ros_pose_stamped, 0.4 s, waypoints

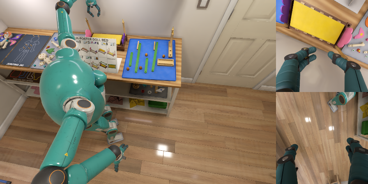R 112 -456 64, 1 1 -100, 64 77 1, 126, tips 0 -75 146, 12 74 147, -12 74 147. L 288 756 280, 2 0 -100, -99 17 -2, 30, tips 0 24 145, 12 -23 146, -12 -23 146. Base. Camera 224 -601 1024, 14 49 -86, 93 -37 -5
right_pose: {position: {x: 0.1120, y: -0.4556, z: 0.0642}, orientation: {x: 0.342, y: 0.940, z: 0.005, w: 0.002}}
right_gripper: {position: 0.1261}
right_thumb: {thumb_x: 0.0000, thumb_y: -0.0749, thumb_z: 0.1456}
right_index: {index_x: 0.0115, index_y: 0.0737, index_z: 0.1467}
right_middle: {middle_x: -0.0115, middle_y: 0.0737, middle_z: 0.1467}
left_pose: {position: {x: 0.2884, y: 0.7556, z: 0.2802}, orientation: {x: -0.646, y: 0.763, z: -0.006, w: 0.007}}
left_gripper: {position: 0.0298}
left_thumb: {thumb_x: 0.0000, thumb_y: 0.0242, thumb_z: 0.1451}
left_index: {index_x: 0.0115, index_y: -0.0229, index_z: 0.1461}
left_middle: {middle_x: -0.0115, middle_y: -0.0226, middle_z: 0.1461}
base: {forward: 0.0000, left: 0.0000, turn_left: 0.000}

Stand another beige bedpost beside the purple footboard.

right_pose: {position: {x: 0.1119, y: -0.4556, z: 0.0642}, orientation: {x: 0.342, y: 0.940, z: 0.005, w: 0.002}}
right_index: {index_x: 0.0115, index_y: 0.0736, index_z: 0.1468}
right_middle: {middle_x: -0.0115, middle_y: 0.0736, middle_z: 0.1468}
left_pose: {position: {x: 0.3230, y: 0.7312, z: 0.2860}, orientation: {x: -0.587, y: 0.810, z: -0.002, w: -0.001}}
left_gripper: {position: 0.0303}
left_thumb: {thumb_x: 0.0000, thumb_y: 0.0245, thumb_z: 0.1452}
left_index: {index_x: 0.0115, index_y: -0.0231, index_z: 0.1460}
left_middle: {middle_x: -0.0115, middle_y: -0.0234, middle_z: 0.1464}
base: {forward: 0.0016, left: -0.0011, turn_left: 0.000}
